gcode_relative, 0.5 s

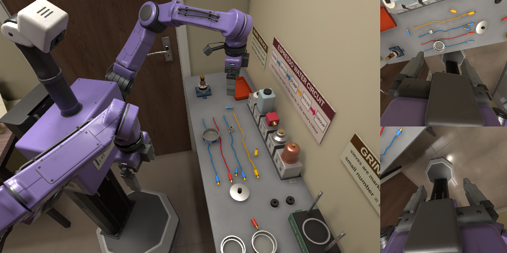R 337 -124 323, 0 0 -100, 0 -100 0, 94. L 528 273 355, 0 0 -100, 0 -100 0, 94. Base. Camera 612 -426 888, -25 64 -73, 96 27 -9

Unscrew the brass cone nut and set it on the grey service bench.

T1 G91 G1 X0.0 Y0.8 Z0.2
T2 G91 G1 X-1.2 Y2.1 Z-0.2
M100 (base) 56.2 3.9 8.2
